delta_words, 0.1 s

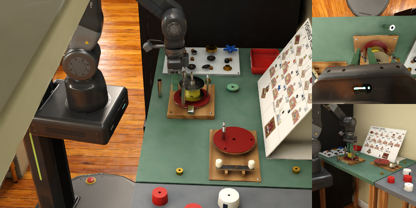R 25 940 1423, 0 100 0, 2 0 100, 21. Base. Camera 1041, -2 58 81, 100 4 0

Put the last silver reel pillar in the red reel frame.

R left 37 down 1 away 28 ccw 9 open 8 B500500500
